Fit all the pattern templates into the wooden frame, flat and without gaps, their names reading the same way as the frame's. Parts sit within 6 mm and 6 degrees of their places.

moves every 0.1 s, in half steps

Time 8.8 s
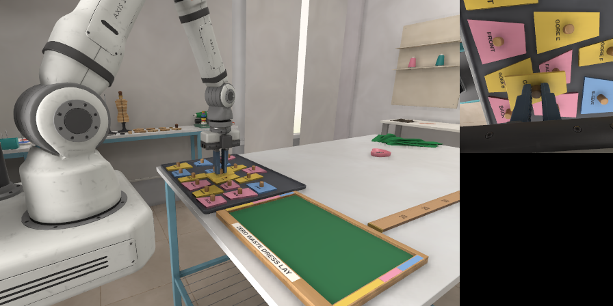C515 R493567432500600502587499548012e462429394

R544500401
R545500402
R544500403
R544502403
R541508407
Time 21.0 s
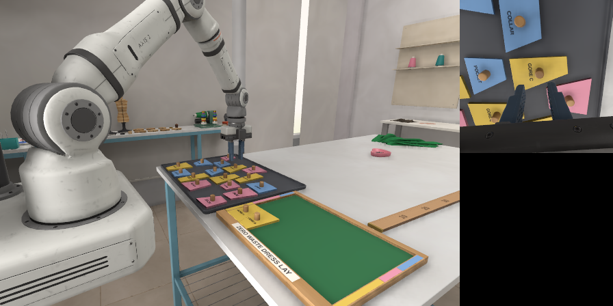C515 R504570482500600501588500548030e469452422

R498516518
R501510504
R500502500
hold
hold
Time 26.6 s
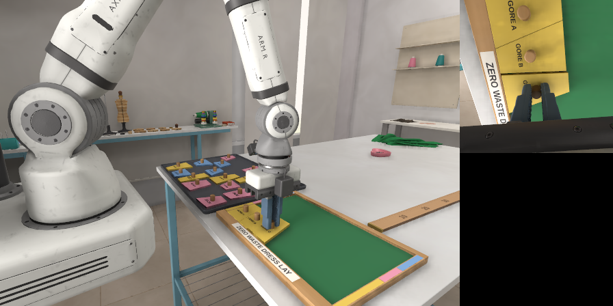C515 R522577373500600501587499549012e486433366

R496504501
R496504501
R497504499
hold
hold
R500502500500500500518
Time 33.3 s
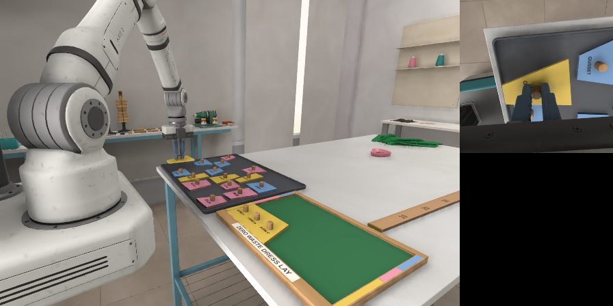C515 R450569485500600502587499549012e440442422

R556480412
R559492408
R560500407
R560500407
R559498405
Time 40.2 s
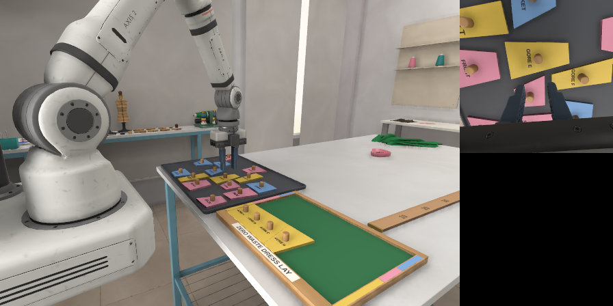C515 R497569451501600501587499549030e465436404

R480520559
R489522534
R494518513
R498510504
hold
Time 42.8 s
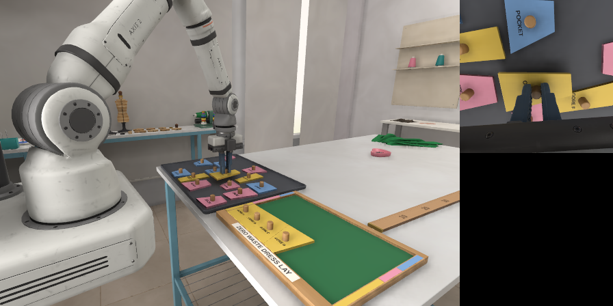C515 R495574457500600502587499548012e466441410

R520452448
R530464420
R536482403
R539494400
R539498400
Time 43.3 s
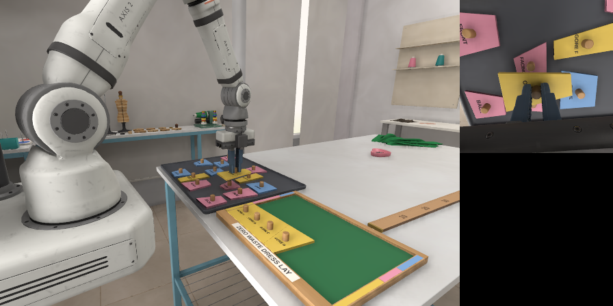C515 R504567433500600502588499548012e467432396

R539498397
R539500397
R538500398
R538500398
R539500397
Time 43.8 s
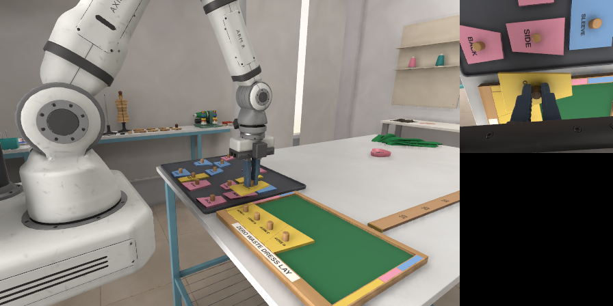C515 R513567408500600502588499548012e472429382

R540500398
R540500398
R539500397
R539500397
R540500398
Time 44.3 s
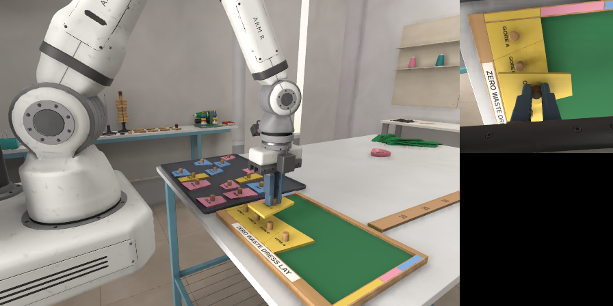C515 R525567378500600502588499548012e478429367

R540500398
R539504400
R538510405
R531524424
R522534447
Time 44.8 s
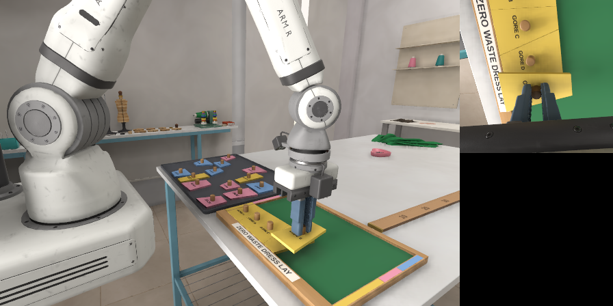C515 R534570354500600501588499548012e485432355

R511532473
R504524492
R500512500
hold
R500500500
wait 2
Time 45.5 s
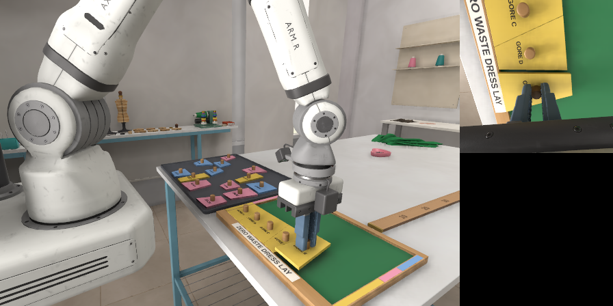C515 R535575352500600501588499548012e489435353

R500504500
R500508500
R500510500
R500510500
R497508499
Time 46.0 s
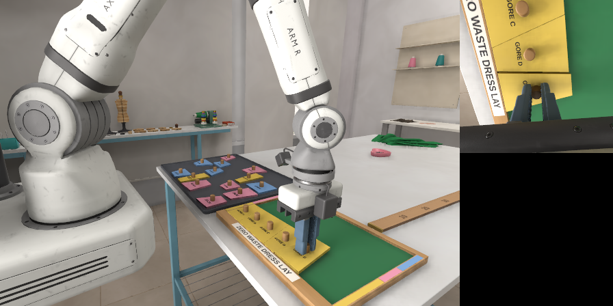C515 R535577352500600501588499548012e491437353

R494504499
R496504501
hold
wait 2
R499500498500500500518
hold
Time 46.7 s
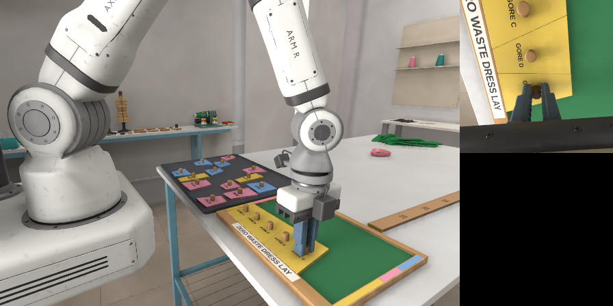C515 R534578352500600501588499548012e491437353

hold
hold
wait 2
R500500500
hold
hold
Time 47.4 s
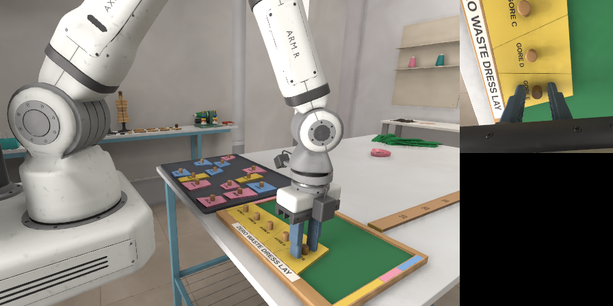C515 R534578352500600501588499548030e492437353

R500490500
R499478503
R497466517
R493458536
R488464565
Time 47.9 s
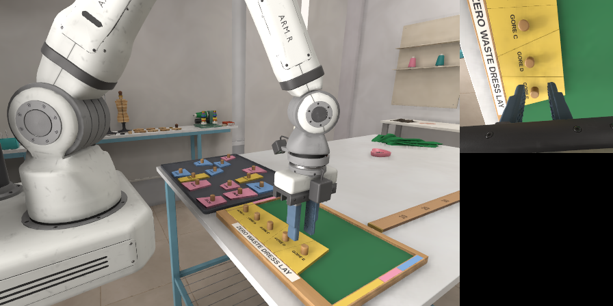C515 R533570358501600501588499548030e486433355

R483478590
R482492606
R481498609
R481498609
R481498609
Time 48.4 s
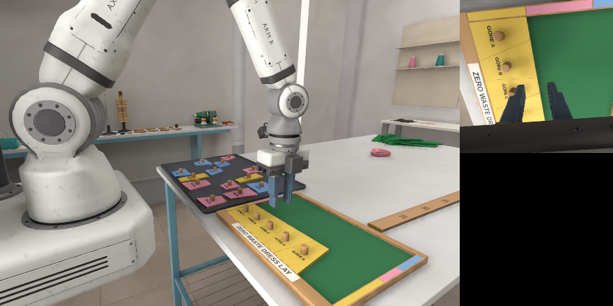C515 R528568386500600501588499548030e481431369

R482500610
R481502612
R480502610
R481500609
R481500609
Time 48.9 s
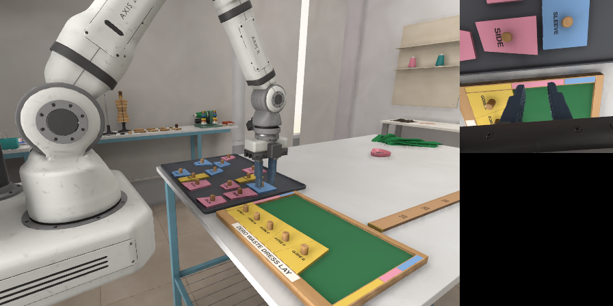C515 R523568416500600501588499548030e478433385

R480500610
R481500609
R481500609
R481502609
R482504603
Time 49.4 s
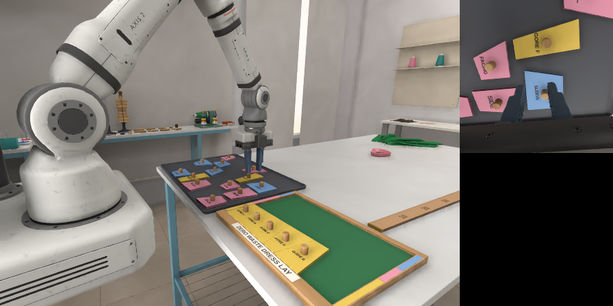C515 R517568445500600501588499548030e475439400

R486512587
R487520567
R493522541
R498518518
R501510504
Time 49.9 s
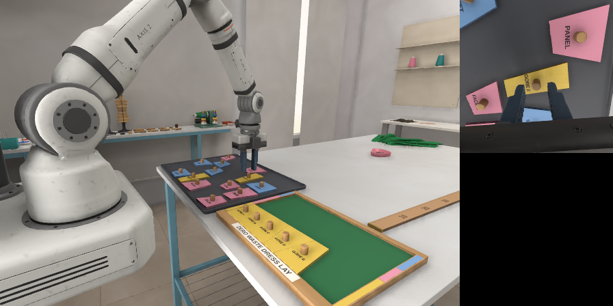C515 R515573458500600501588499548030e475445409

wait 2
R499500498
R499502498
R500512500
R500522500
R500524500
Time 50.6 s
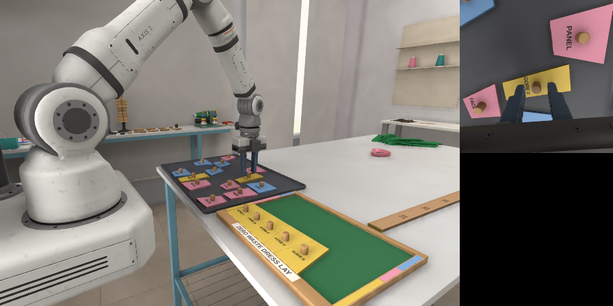C515 R515575458500600502588499548030e476447411

R499520498
R499512498
hold
hold
R500500500500498500470
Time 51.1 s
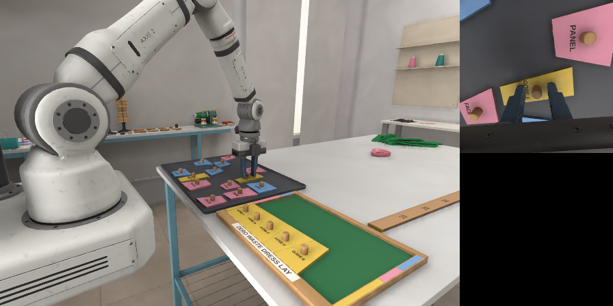C515 R515579458500600502588499548030e477449412

hold
hold
hold
hold
hold
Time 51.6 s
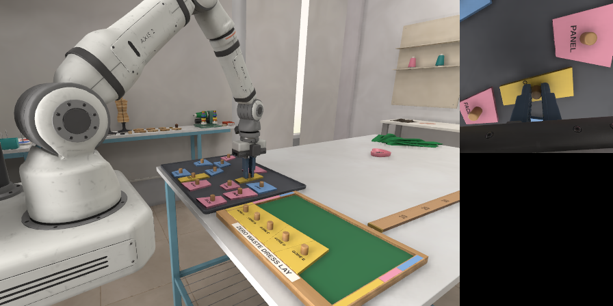C515 R515579458500600502587499549012e477449412

hold
hold
R500488500
R499476498
R503460486
R506450469
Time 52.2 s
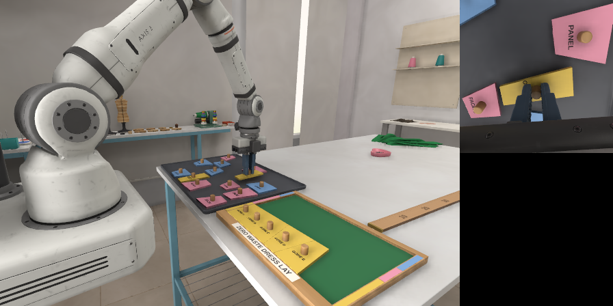C515 R515576457500600502587499549012e476446409

R514452438
R520466412
R524482395
R523494391
R523498391
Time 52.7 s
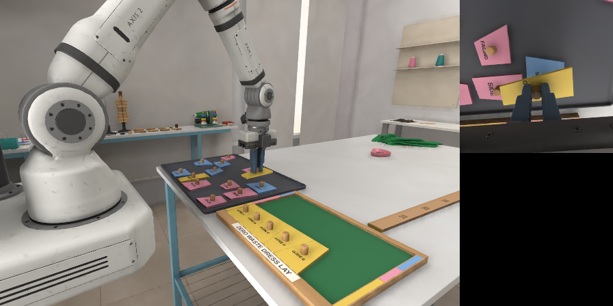C515 R520567437500600502587499549012e476436394

R523500391
R523500391
R525498390
R525498390
R523500391
